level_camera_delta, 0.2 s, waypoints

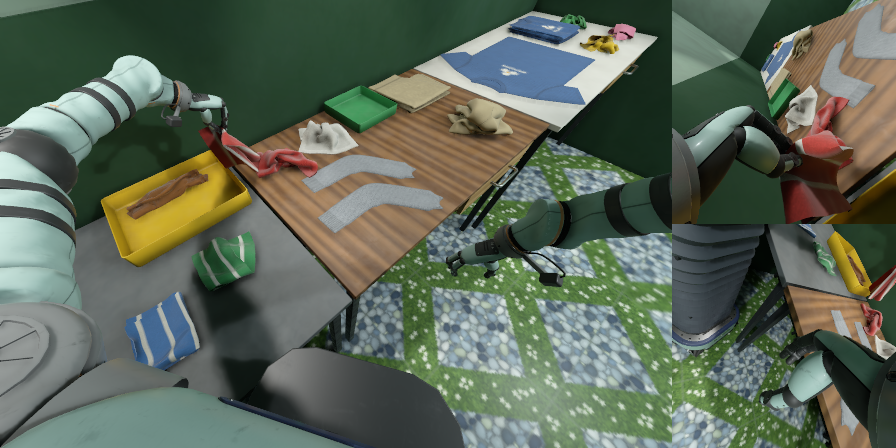R 297 529 235, 23 97 -6, -94 24 25, 53, tips 13 7 104, 18 72 106, 3 72 105. L -317 388 614, 4 98 19, -75 16 -64, 0, tips 14 -22 104, 17 -34 102, 4 -33 103. Base. Head 14 49. Camera 1383, -2 81 58, 100 3 0

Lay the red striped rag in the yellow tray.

R500500500500500500501t500500500i500501500m500500500 L492514495500501500500t501481493i498511494m501503498 B500500500 E499500
